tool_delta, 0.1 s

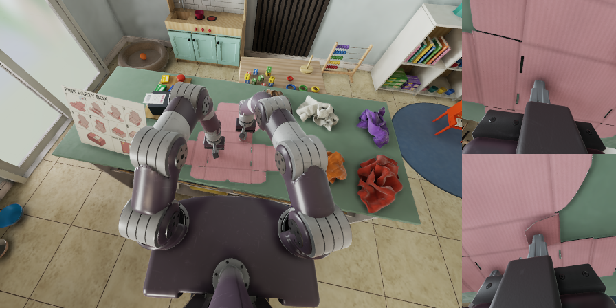R 72 807 537, 0 100 0, 100 0 -7, 0. L -77 824 448, 0 100 0, 100 0 -6, 0. Base. Head 3 62. Camera 839, 0 88 47, 100 0 0

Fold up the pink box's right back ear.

R501499511501500500500 L501500508500500500501 B500500500
